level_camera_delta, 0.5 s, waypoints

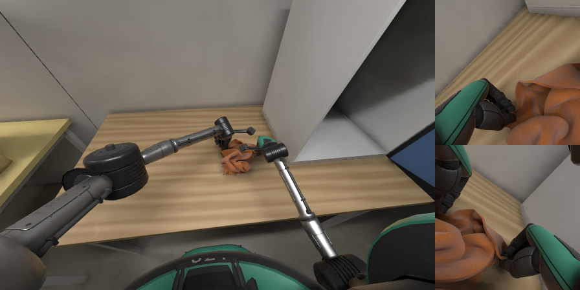R 199 545 436, 3 98 20, 17 -20 97, 0, tips 14 36 125, 18 50 125, 2 48 126, -13 47 122, -28 48 110. L 43 547 474, -1 100 -6, -3 -6 -100, 1, tips 15 -37 126, 21 -53 126, 4 -52 126, -12 -47 122, -28 -49 109. Base. Head -6 46. Camera 1374, 0 75 66, 100 0 0

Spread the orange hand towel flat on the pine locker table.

R501436509499500500500t504532485i501482492m502491494r500500500l500500500 L500437491502500500499t504464484i498518492m500511494r500500500l500500500 B500500500
